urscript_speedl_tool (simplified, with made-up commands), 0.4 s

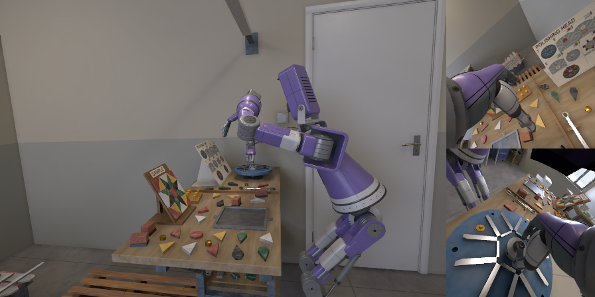R 188 388 1789, 0 100 0, -19 0 -98, 14, tips 17 26 106, 17 67 108, 6 44 74, -10 40 66. L 62 137 1447, 0 100 0, 98 0 -21, 96, tips 15 12 123, 21 -106 124, 4 -106 125, -13 -107 122. Base. Camera 480, -1 15 99, 100 5 0

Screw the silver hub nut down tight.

right: speedl(in_tool([-0.002, 0.000, -0.001, -0.01, 0.00, 0.03]), a=5)
right: rq_move(241)
right: set_thumb([0.003, 0.013, 0.002])
right: set_index([0.004, -0.018, 0.000])
right: set_middle([0.000, 0.000, 0.000])
right: set_ring([0.000, 0.000, 0.000])
left: speedl(in_tool([0.000, 0.000, 0.000, 0.00, 0.00, 0.00]), a=5)
left: rq_move(0)
left: set_thumb([0.000, 0.000, 0.000])
left: set_index([0.000, 0.000, 0.000])
left: set_middle([0.000, 0.000, 0.000])
left: set_ring([0.000, 0.000, 0.000])
set_base([0.000, 0.000, 0.000])
